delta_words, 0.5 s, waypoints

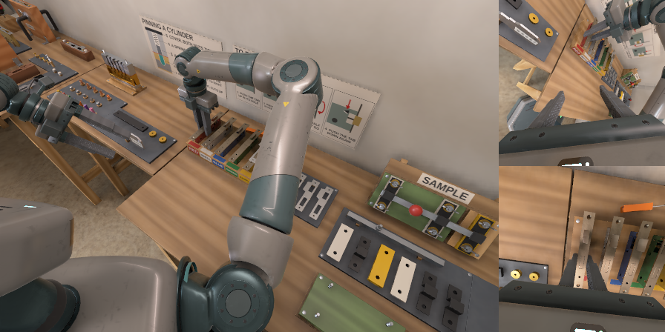R -168 628 674, 0 100 0, 82 0 -57, 22. L -366 494 474, 70 71 7, 71 -70 6, 88. Base. Camera 1537, -1 78 63, 100 1 0

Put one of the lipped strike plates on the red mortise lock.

R up 1 open 18 L right 0 B500500500
